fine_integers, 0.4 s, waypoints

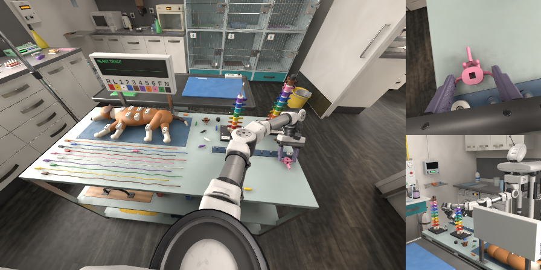R 679 -381 21, -58 1 -81, 2 100 0, 60. Base. Camera 250 8 606, 69 7 -72, 10 -100 0
67859,-38080,2117,-215,-25185,-75,5954,0,0,0

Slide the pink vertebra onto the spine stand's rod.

68809,-37026,8956,1901,-25151,601,4955,19,-19,-3
